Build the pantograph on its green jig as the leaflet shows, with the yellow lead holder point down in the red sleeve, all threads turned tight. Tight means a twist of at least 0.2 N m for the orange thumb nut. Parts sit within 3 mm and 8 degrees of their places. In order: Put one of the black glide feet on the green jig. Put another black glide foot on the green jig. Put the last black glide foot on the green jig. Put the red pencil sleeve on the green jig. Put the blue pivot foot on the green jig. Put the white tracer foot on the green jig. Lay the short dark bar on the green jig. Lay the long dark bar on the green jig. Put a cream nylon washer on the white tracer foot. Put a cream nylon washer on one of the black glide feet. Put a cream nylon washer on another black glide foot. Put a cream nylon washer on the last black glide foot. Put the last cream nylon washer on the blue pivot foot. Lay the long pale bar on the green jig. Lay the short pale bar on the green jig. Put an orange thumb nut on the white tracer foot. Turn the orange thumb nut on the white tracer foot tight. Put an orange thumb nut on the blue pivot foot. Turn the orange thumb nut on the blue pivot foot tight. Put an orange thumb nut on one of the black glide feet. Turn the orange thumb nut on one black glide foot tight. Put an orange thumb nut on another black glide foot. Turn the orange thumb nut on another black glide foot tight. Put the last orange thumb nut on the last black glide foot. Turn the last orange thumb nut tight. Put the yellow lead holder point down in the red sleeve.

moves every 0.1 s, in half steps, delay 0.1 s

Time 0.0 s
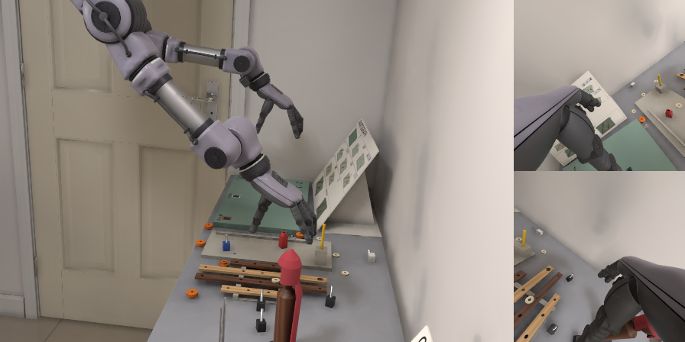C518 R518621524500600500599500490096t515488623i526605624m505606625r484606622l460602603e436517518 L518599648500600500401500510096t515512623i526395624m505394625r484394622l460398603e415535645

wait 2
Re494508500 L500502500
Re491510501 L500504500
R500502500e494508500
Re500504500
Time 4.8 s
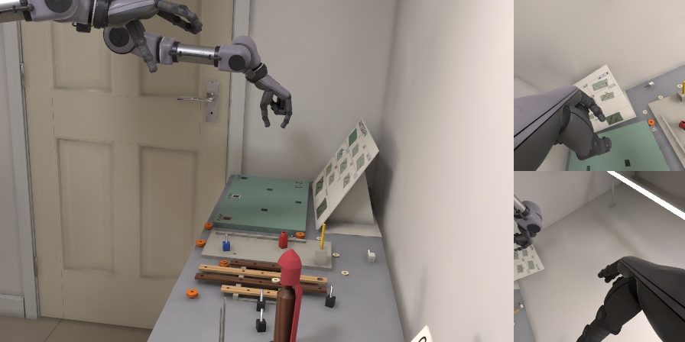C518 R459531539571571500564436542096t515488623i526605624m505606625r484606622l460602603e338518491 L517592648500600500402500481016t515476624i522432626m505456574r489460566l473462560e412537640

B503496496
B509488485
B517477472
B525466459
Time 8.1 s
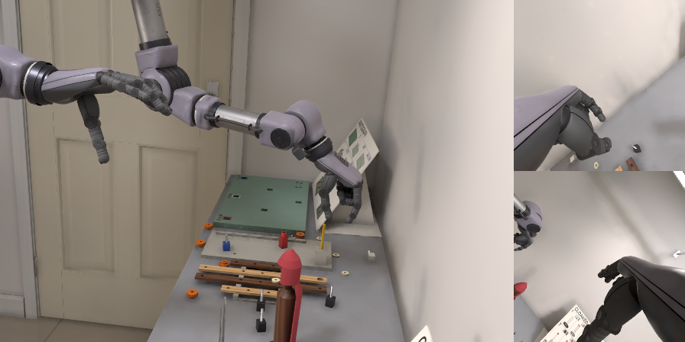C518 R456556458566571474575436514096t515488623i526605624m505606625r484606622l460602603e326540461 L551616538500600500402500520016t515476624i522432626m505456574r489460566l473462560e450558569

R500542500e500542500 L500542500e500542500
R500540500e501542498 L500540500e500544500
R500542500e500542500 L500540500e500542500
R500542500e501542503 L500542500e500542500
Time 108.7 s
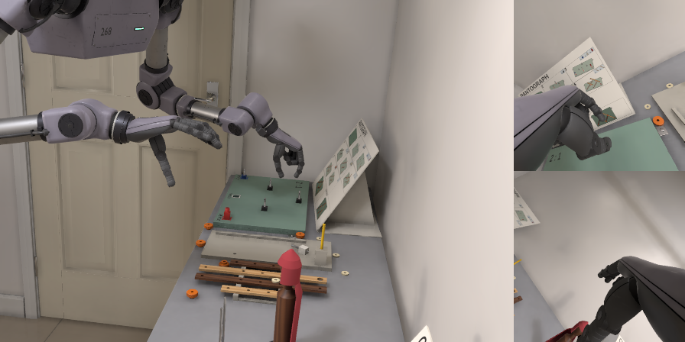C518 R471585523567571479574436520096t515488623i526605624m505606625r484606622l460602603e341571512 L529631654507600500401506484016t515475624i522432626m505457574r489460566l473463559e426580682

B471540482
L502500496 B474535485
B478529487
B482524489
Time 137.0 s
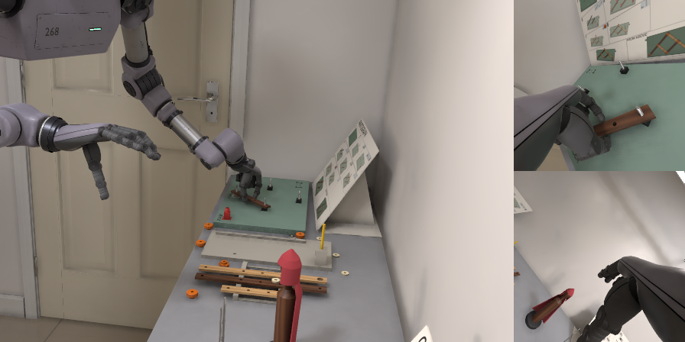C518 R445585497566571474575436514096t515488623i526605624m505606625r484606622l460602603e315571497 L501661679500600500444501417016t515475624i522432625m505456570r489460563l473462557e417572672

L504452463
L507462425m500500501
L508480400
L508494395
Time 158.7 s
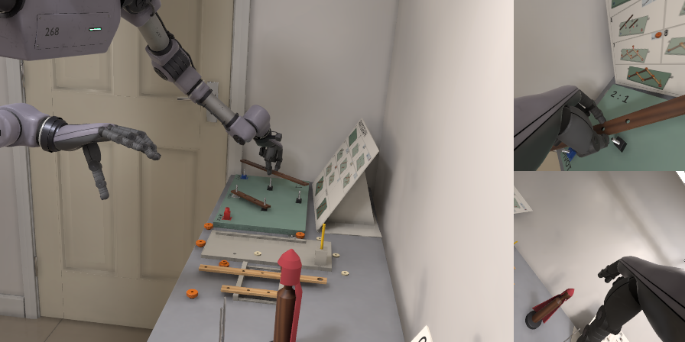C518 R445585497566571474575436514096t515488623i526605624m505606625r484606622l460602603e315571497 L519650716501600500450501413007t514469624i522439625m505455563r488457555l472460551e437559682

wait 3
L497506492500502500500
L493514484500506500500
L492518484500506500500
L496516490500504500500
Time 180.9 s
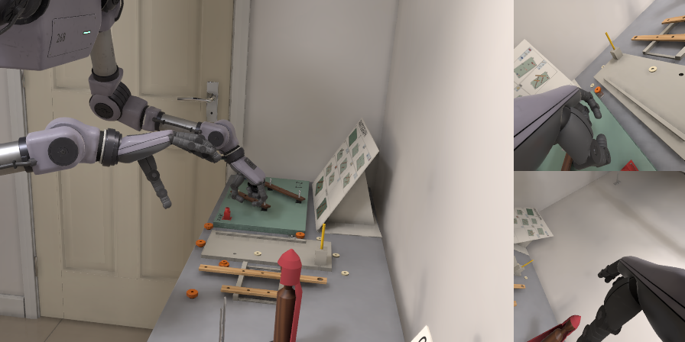C518 R473585495571571500564436542096t515488623i526605624m505606625r484606622l460602603e353571446 L501653637496600504404495528015t515475608i523433609m505457574r489460566l473462559e402582636

L521508375496512498500
L521510379496510498500
L520514387497510497500
L515516405499508497500
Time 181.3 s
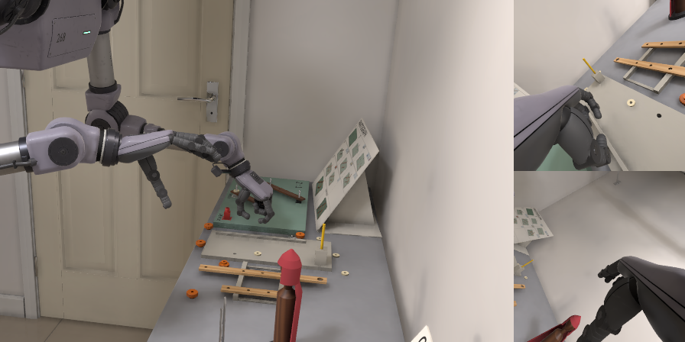C518 R473585495571571500564436542096t515488623i526605624m505606625r484606622l460602603e353571446 L506654610499600501407498535015t515475608i523433609m505457574r489460566l473462559e406590614

L514518424498508499500
L509528452
L504532480
L500522496
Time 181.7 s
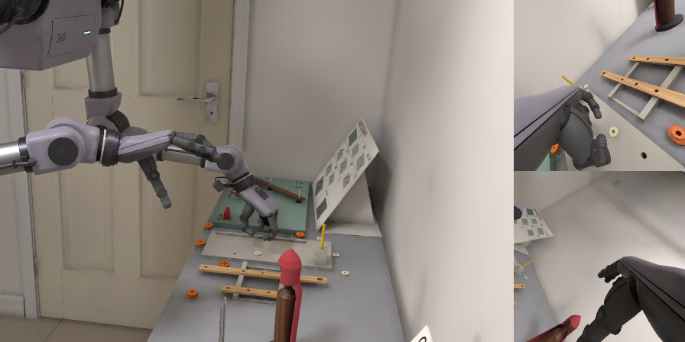C518 R473585495571571500564436542096t515488623i526605624m505606625r484606622l460602603e353571446 L509659593500600500409499540015t515475608i523433609m505457574r489460566l473462559e410592599

hold
hold
L500500500
hold
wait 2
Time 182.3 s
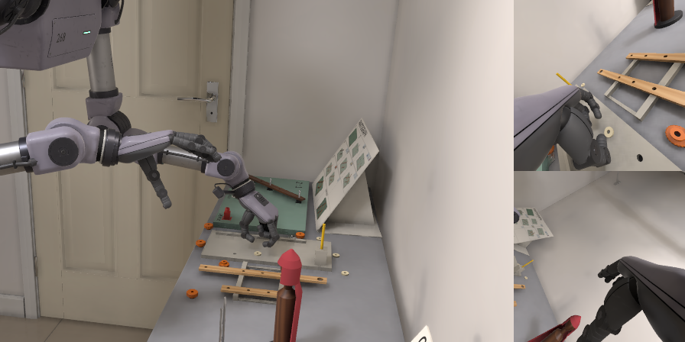C518 R473585495571571500564436542096t515488623i526605624m505606625r484606622l460602603e353571446 L509662592500600500409500540015t515475608i523433609m505457574r489460566l473462559e411592598

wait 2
L500518500
L500534500499500497500
L500536500
L499526502
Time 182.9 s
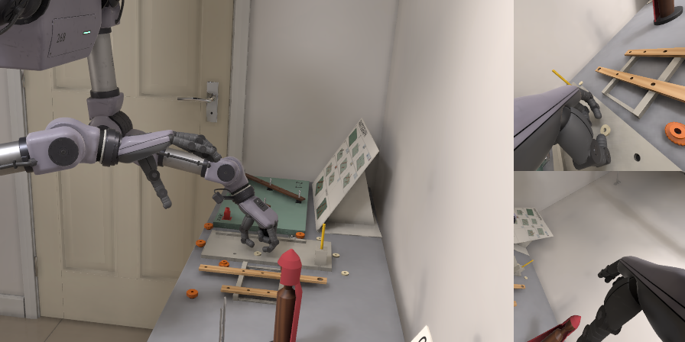C518 R473585495571571500564436542096t515488623i526605624m505606625r484606622l460602603e353571446 L509666592500600500409501540015t515475608i523433609m505457574r489460566l473462559e412592598

L499514502
hold
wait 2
L500502500
hold
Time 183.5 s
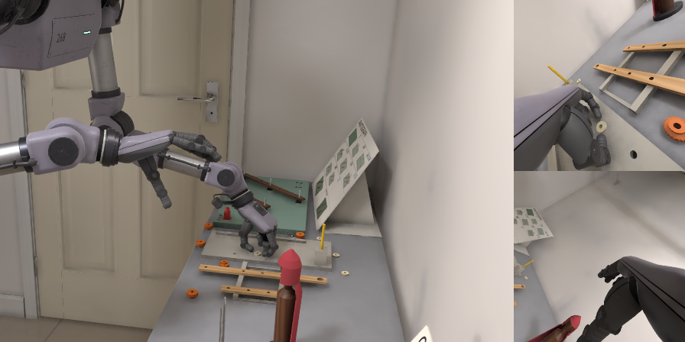C518 R473585495571571500564436542096t515488623i526605624m505606625r484606622l460602603e353571446 L509669593501600500409501540015t515475608i523433609m505457574r489460566l473462559e413592598

hold
L500502500
hold
L500502500
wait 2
Lt500497501i500503501
Lt500495501i499504501
Li499504500
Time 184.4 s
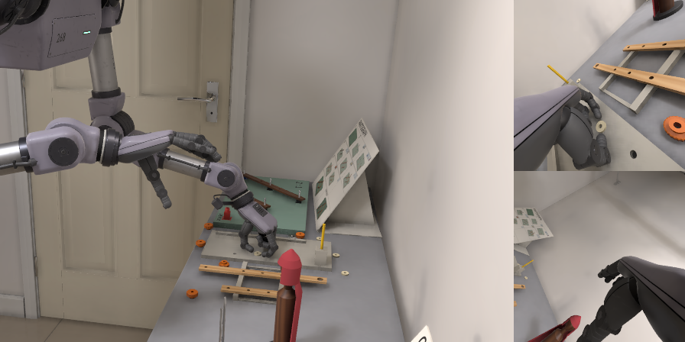C518 R473585495571571500564436542096t515488623i526605624m505606625r484606622l460602603e353571446 L509669593501600500409501540013t515474608i523434609m505457574r489460566l473462559e413592598

Lt500497500i499505500
Li499505500
Lt500499500i499505500
Lt500498500i500502500
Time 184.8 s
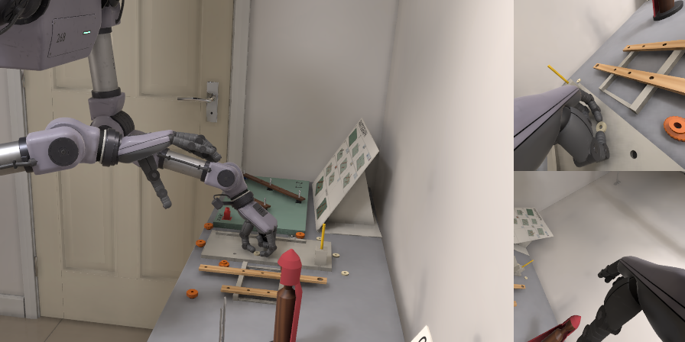C518 R473585495571571500564436542096t515488623i526605624m505606625r484606622l460602603e353571446 L509669593501600500409501540007t515470608i522440610m505457574r489460566l473462559e413592598

Lt500500499i500501499
Lt501497499i500503498m500500497r500500497l500500498
hold
Lt501496499i500504499m500500497r500500497l500500497
Lm500500497r500500497
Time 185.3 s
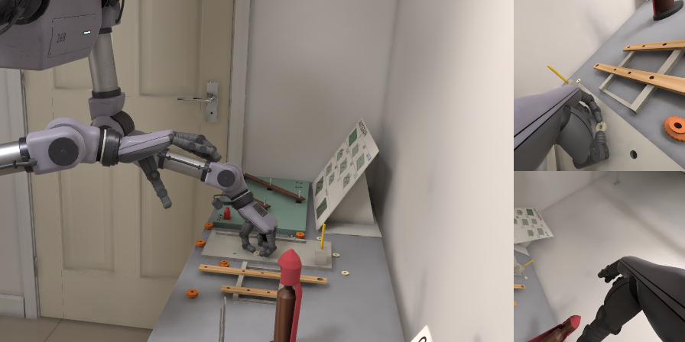C518 R473585495571571500564436542096t515488623i526605624m505606625r484606622l460602603e353571446 L509669593501600500409501540006t515470608i522441609m505457571r489460563l473462558e413592598

Li500504499m500500497l500500498
L500502500m500500497r500500497l500500498
Lm500500497r500499497l500500498
L500486500
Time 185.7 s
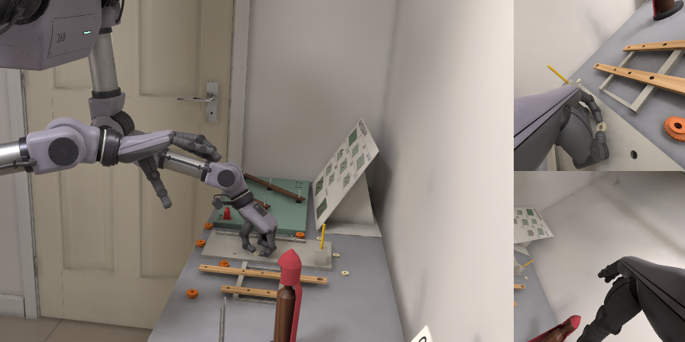C518 R473585495571571500564436542096t515488623i526605624m505606625r484606622l460602603e353571446 L509669593501600500409501540006t515470608i522441609m505457568r489460560l473462555e413592598

L499462502m500500497l500499498
L497440518t501495499i500505498m500499498r500499499
L495428545
L491432574
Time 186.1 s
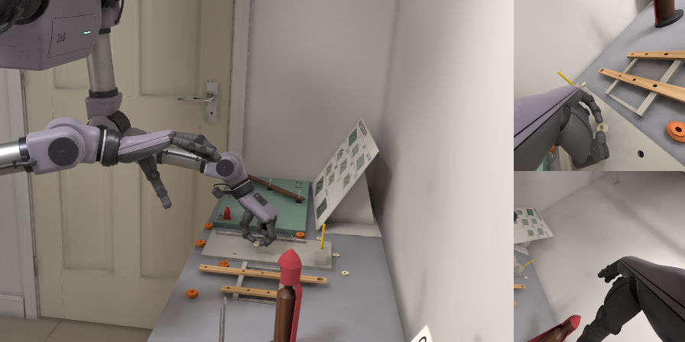C518 R473585495571571500564436542096t515488623i526605624m505606625r484606622l460602603e353571446 L509660595501600500408501540006t515470608i522442610m505456565r488459558l473462553e410592600

L488448592
L485462600499498502500
L485474602
L485482600500498500500
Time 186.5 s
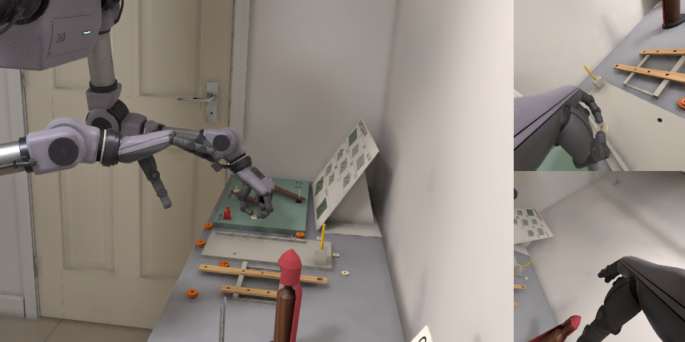C518 R473585495571571501564436542096t515488623i526605624m505606625r484606622l460602603e353571446 L506650614500600500408500540006t515470609i522442610m505456565r488458557l473461553e405589618

L489490591
L490500573
L493508555
L495510535500498500500
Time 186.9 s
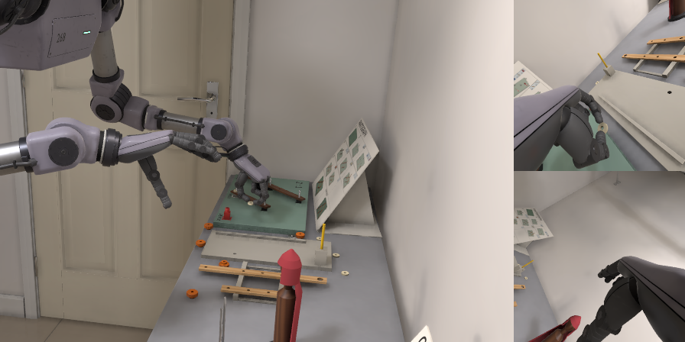C518 R473585495571571501564436542096t515488623i526605624m505606625r484606622l460602603e353571446 L504648632501600500408501539006t515470609i522442610m505456565r488458557l473461553e403582637

L498506514
hold
L500500500
hold
B503501500
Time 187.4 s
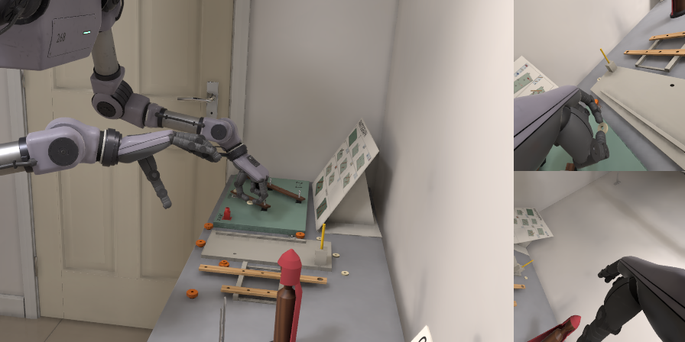C518 R473585495571571500564436542096t515488623i526605624m505606625r484606622l460602603e353571446 L503649635501600500408501538006t515470609i522442610m505456565r488458557l473461553e403580640

B513504500
B527509500
B541513500
B552517500
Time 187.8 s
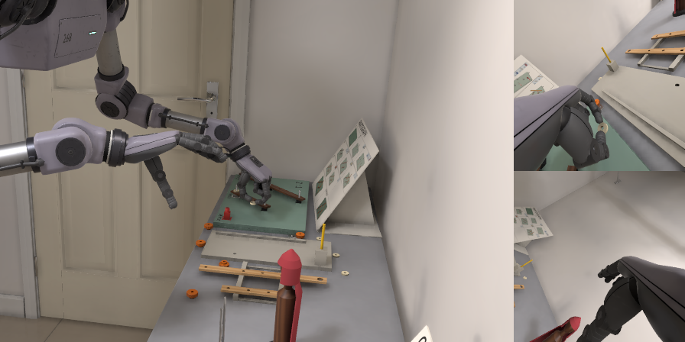C518 R478585496570571500564436542096t515488623i526605624m505606625r484606622l460602603e358571447 L507650636500600500408500538006t515470609i522442610m505456565r488458557l473461553e408580641

B556519500
B558519500
B555518500
B548516500
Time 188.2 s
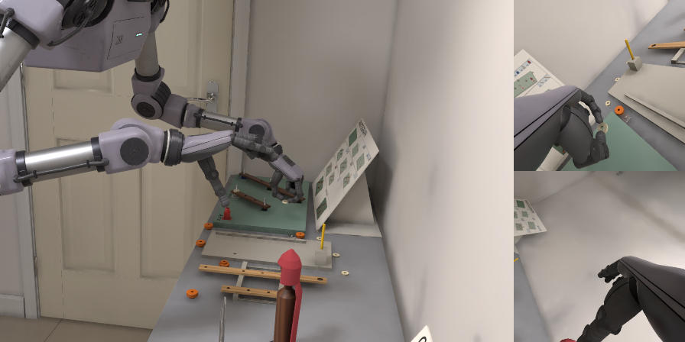C518 R502585501571571501564436542096t515488623i526605624m505606625r484606622l460602603e382571452 L532649641501600500408501538006t515470609i522442610m505456565r488458557l473461553e432580646

B537512500
B524508500
hold
hold
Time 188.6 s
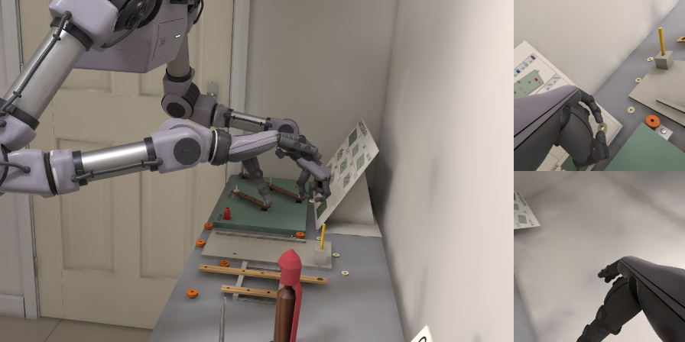C518 R520585505571571500564436542096t515488623i526605624m505606625r484606622l460602603e399571456 L550649645501600500408501538006t515470609i522442610m505456565r488458557l473461553e449580650

hold
hold
hold
hold
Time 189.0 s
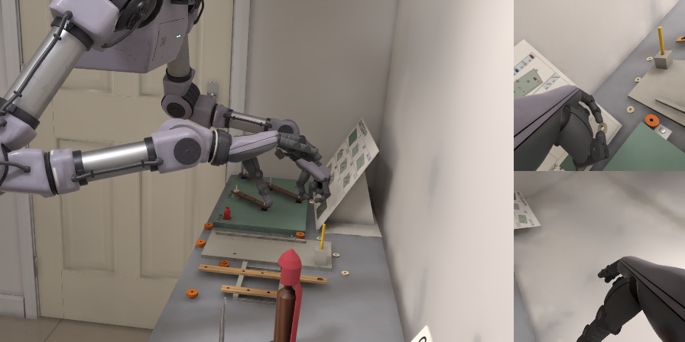C518 R519585505571571500564436542096t515488623i526605624m505606625r484606622l460602603e399571456 L549649645501600500408501538006t515470609i522442610m505456565r488458557l473461553e449580650

hold
L497490524
L491480555
L485480589498498499500
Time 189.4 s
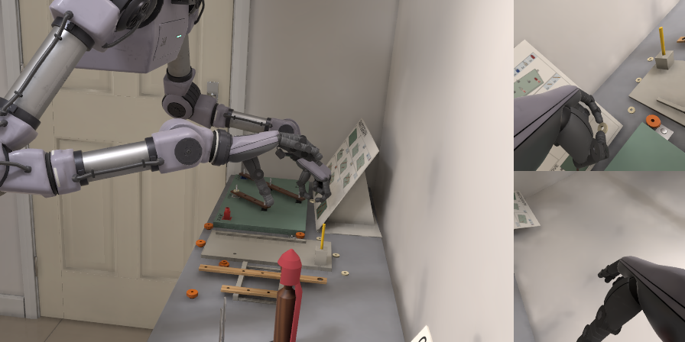C518 R519585505571571500564436542096t515488623i526605624m505606625r484606622l460602603e399571456 L549649646501600500408501538006t515470609i522442610m505456565r488458557l473461553e449579651

L483488605
L484496614500498500500t500495497i500504498l500499499
L485500617500498500500
L485504606
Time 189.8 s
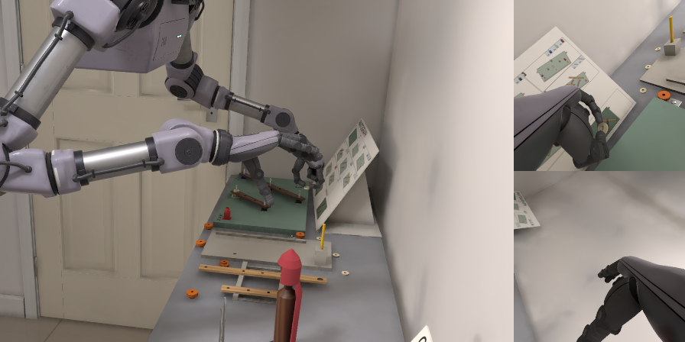C518 R519585505571571501564436542096t515488623i526605624m505606625r484606622l460602603e399571456 L546646667501600499407501537006t515469609i522442610m505456565r488458557l473461552e449567667

L488510588500498500500
L492522557
L495532528
L499524508
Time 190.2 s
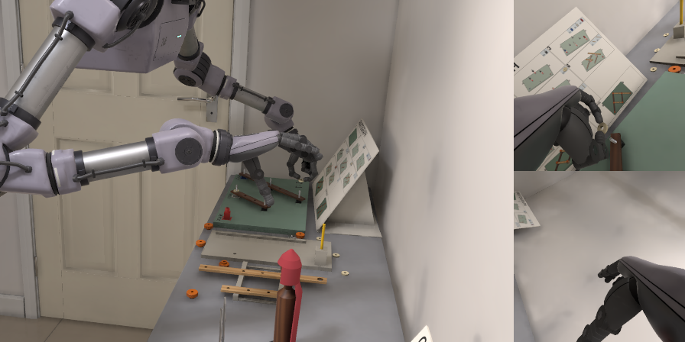C518 R520585505571571501564436542096t515488623i526605624m505606625r484606622l460602603e399571456 L543648686501600499407501536006t514469608i522442610m505456565r488458557l472461552e454561672

L499510502
hold
hold
hold
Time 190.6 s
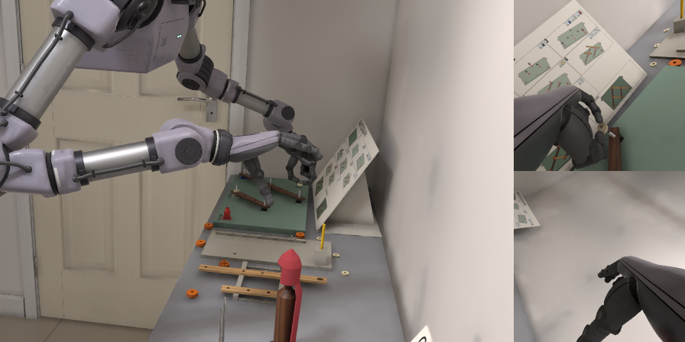C518 R519585505571571500564436542096t515488623i526605624m505606625r484606622l460602603e399571456 L543651687501600499407501536006t514469608i522442610m505456565r488458557l472461552e456563671

hold
hold
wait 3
L498518499498500495500
L496532500496500490500
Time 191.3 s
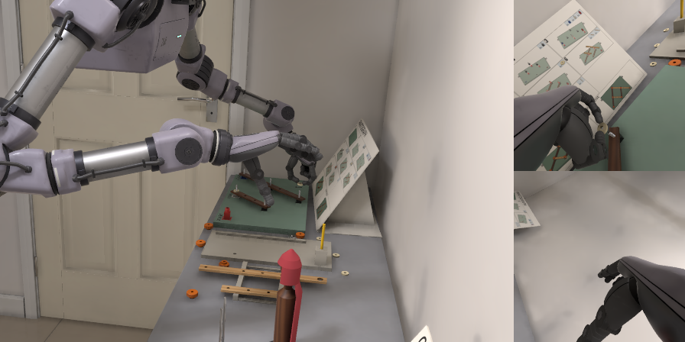C518 R519585505571571500564436542096t515488623i526605624m505606625r484606622l460602603e399571456 L543652687501600499407501536006t514469608i522442610m505456565r488458557l472461552e456563671

L498528499495500491500
L502512501
L504504502
L504504502
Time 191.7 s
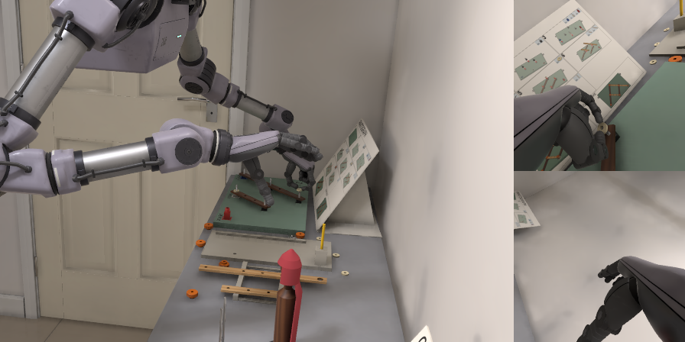C518 R520585505571571500564436542096t515488623i526605624m505606625r484606622l460602603e399571456 L543656687506600496407507536006t514469608i522442610m505456565r488458557l472461552e458565668

L500506500
L500508500
L500514500
L500520500
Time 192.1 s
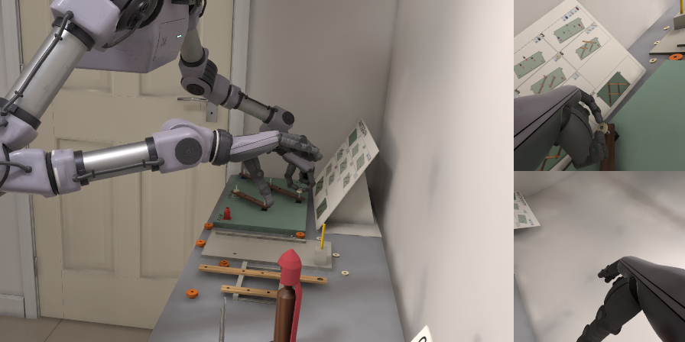C518 R519585505571571500564436542096t515488623i526605624m505606625r484606622l460602603e399571456 L543658687506600496407507536006t514469608i522442610m505456565r488458557l472461552e459566667

L500522500t502495499
L500518500
L500510500
hold
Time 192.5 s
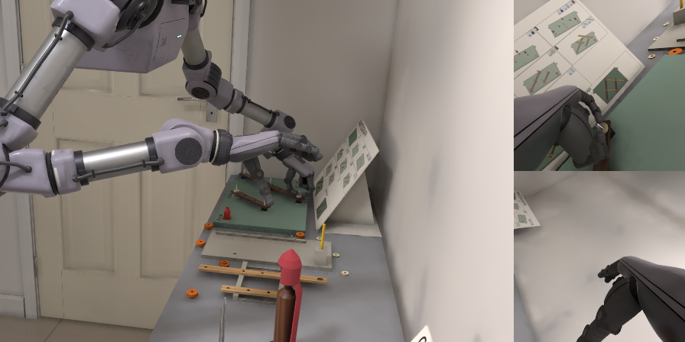C518 R519585505571571500564436542096t515488623i526605624m505606625r484606622l460602603e399571456 L543662687506600496407507536006t515469609i522442610m505456565r488458557l472461552e463568665

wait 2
Lt501497499i500502499
Lt500500499i500501500
Lt500501500i500499500
hold
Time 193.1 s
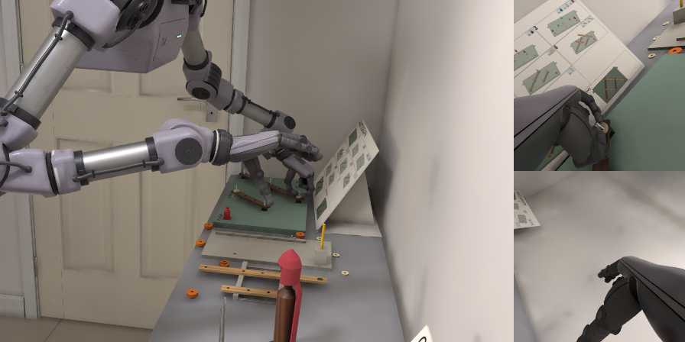C518 R519585505571571500564436542096t515488623i526605624m505606625r484606622l460602603e399571456 L543662687506600496407507536006t515469609i522442610m505456565r488458557l472461552e463568664

Lt500502500i500498500
Lt500504500i501494500m500501504r500501503l500501503
Lt500507500i501491500m500500506r500501505l500501505
Lt500504500i501493500m500500506r500501506
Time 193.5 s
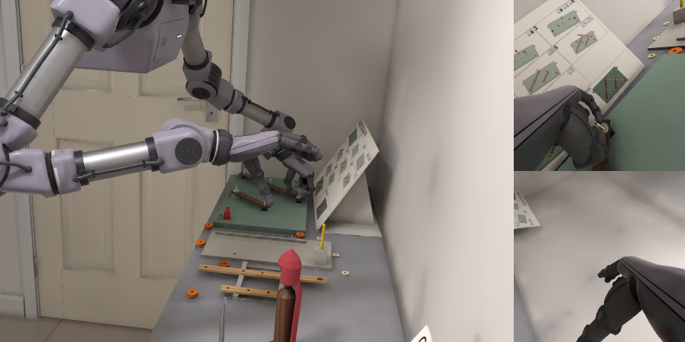C518 R519585505571571500564436542096t515488623i526605624m505606625r484606622l460602603e399571456 L543662687506600496407507536009t515471608i522439610m505456565r488458558l472461552e463568664

Lt500501500m500500505r500501505l500501504
Lm500500504r500501504l500501503
hold
Lr500500501
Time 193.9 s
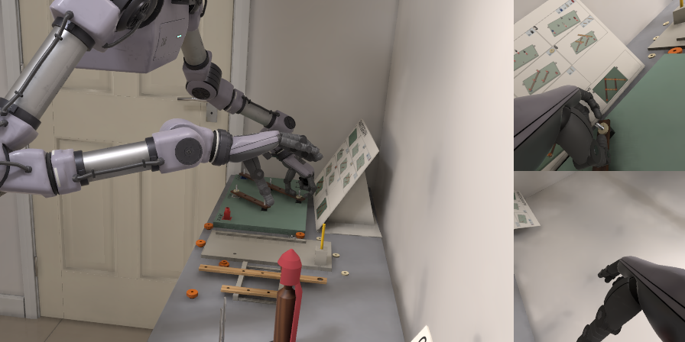C518 R519585505571571500564436542096t515488623i526605624m505606625r484606622l460602603e399571456 L543662687506600496407507536016t515475608i523433610m505456573r489460565l473462558e463568665

L500484500l500500501
L500458500
L503440482500504500500
L510436444499512502500
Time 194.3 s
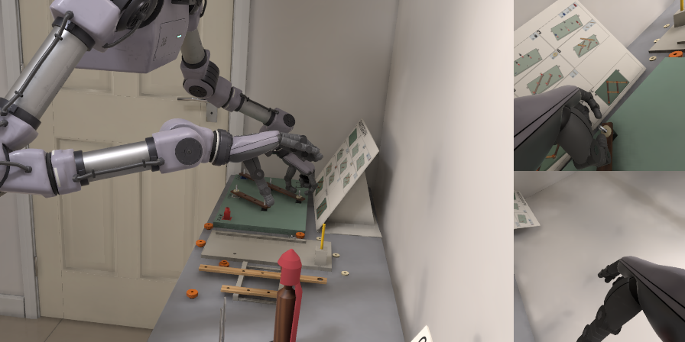C518 R520585505571571500564436542096t515488623i526605624m505606625r484606622l460602603e399571456 L543658687506600497407507536015t515475608i523433610m505456574r489460566l473462559e460566667

L520446404499520502500
L525462381501524503500
L526478372501526503500
L528486367500528500500
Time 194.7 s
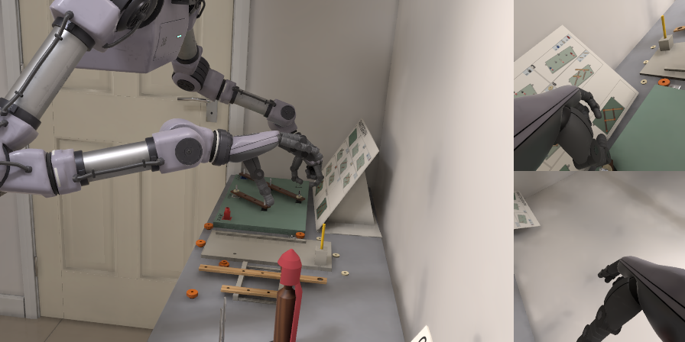C518 R520585505571571500564436542096t515488623i526605624m505606625r484606622l460602603e399571456 L546647670504600497412505547015t515475608i523433610m505456574r489460566l473462560e453565669

L527492364500530500500
L527496364501530503500
L528500369501528503500
L528502367502530501500
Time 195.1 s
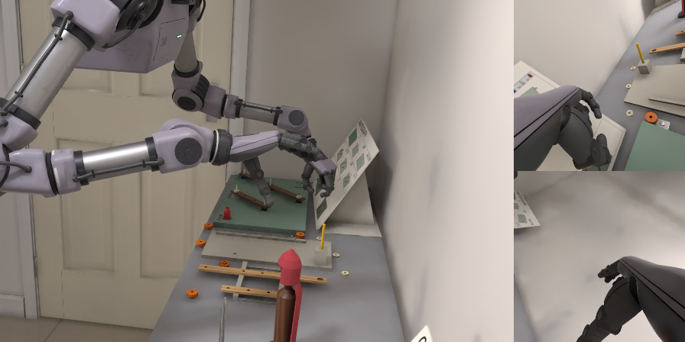C518 R519585505571571500564436542096t515488623i526605624m505606625r484606622l460602603e399571456 L552645642502600497424503565015t515475608i523433610m505456574r489460566l473462560e456577654

L528508369502528501500
L527512364501528503500
L527516364501528503500
L528520369502530501500
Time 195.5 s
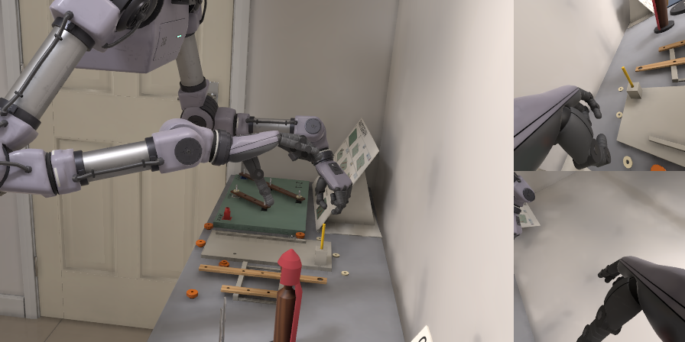C518 R519585505571571500564436542096t515488623i526605624m505606625r484606622l460602603e399571456 L558646614501600498439502579015t515475608i523432610m505456574r489460566l473462560e465588630

L525526376502528501500
L522532382502526501500
L519540400502522501500
L515548422502516501500
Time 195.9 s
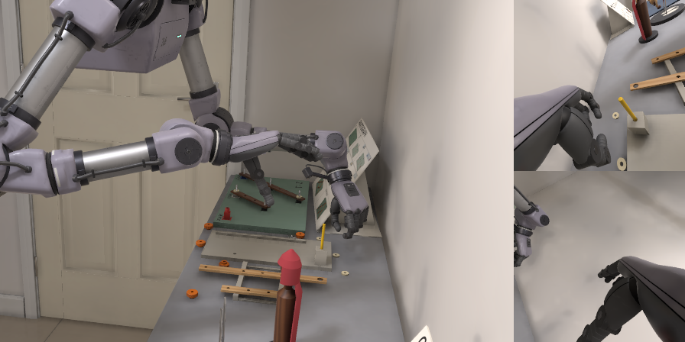C518 R519585505571571500564436542096t515488623i526605624m505606625r484606622l460602603e399571456 L564652588500600499456500590015t515475608i523432610m505456574r489460566l473462560e477589607

L509552452501510498500
L504548480501504498500
L500536496
hold
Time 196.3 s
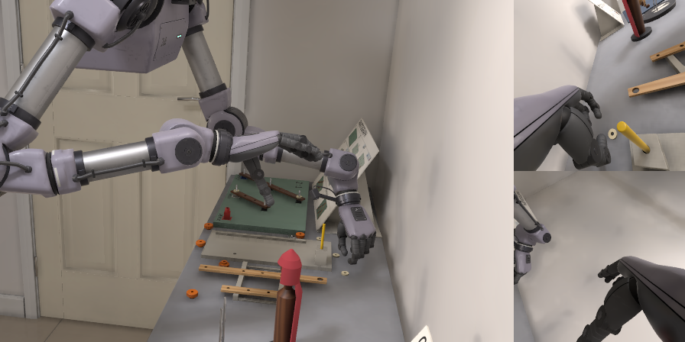C518 R519585505571571500564436542096t515488623i526605624m505606625r484606622l460602603e399571456 L566662576500600500464500593015t515475608i523432610m505456574r489460566l473462560e485585598

L499504502
hold
hold
hold
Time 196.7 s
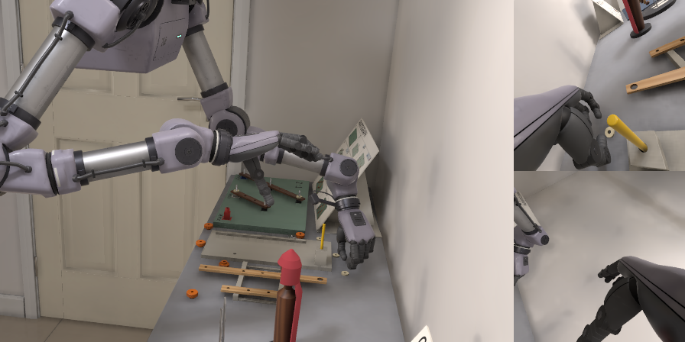C518 R519585505571571500564436542096t515488623i526605624m505606625r484606622l460602603e399571456 L566664576500600500464500593015t515475608i523432610m505456574r489460566l473462560e486585598

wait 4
L500516500
L498532499
L498536499
L500528500
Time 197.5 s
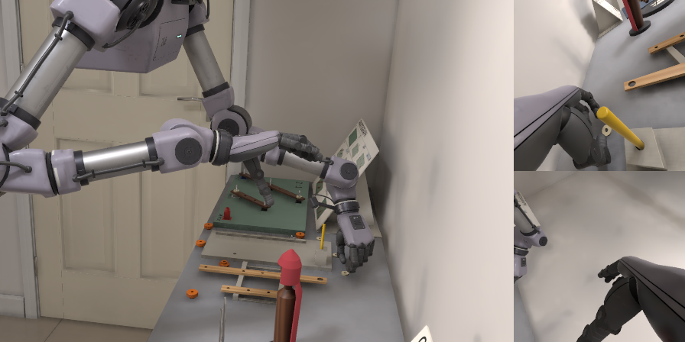C518 R519585505571571500564436542096t515488623i526605624m505606625r484606622l460602603e399571456 L566668576500600500464500593015t515475608i523432610m505456574r489460566l473462560e488584598

hold
L502504501
hold
hold
